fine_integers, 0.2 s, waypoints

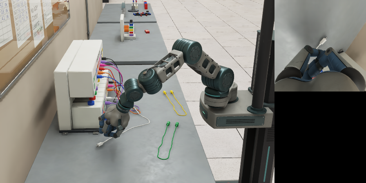R 648 328 48, 45 -21 -87, 63 -62 47, 4, tips 0 5 148, -23 0 93, 0 29 158, 16 0 122. Base. Camera 565 1698 789, -3 -93 -37, -100 4 -1
64761,32814,4849,24788,10994,4651,446,0,521,14789,-2319,0,9343,0,2868,15783,1622,0,12155,0,0,0

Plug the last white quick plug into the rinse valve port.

64763,32784,4082,24768,11049,4667,370,0,579,14746,-2395,0,9791,0,2922,15731,2322,0,10855,4,0,-3
